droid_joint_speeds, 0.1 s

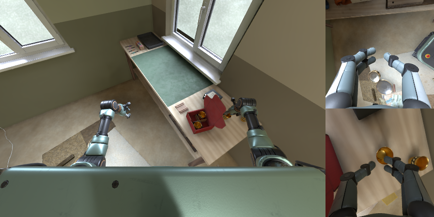R joints 16 30 67 23 -68 72, 548 -518 113, 28 -15 -95, 12 -97 19, 18, tips 0 -18 145, 12 17 146, -12 17 147. L joints 9 10 84 19 -72 25, 557 267 115, 36 -14 -92, -84 -48 -25, 17, tips 0 18 146, 12 -17 147, -12 -17 147. Torso joints 858. Base. Head 0 57. Camera 130 -9 848, 53 1 -85, 0 -100 -1

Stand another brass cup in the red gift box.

[0.13, -0.11, -0.39, -0.08, 0.30, 0.13, 0.86, 0.000, 0.000, 0.000, 0.000, 0.000, 0.000, 0.000, 0.000, 0.000, -0.01, 0.00, 0.03, 0.00, -0.01, 0.01, 0.86, 0.000, 0.000, 0.000, 0.000, 0.000, 0.000, 0.000, 0.000, 0.000, 0.000, 0.000, 0.000, 0.00, 0.00, 0.00]
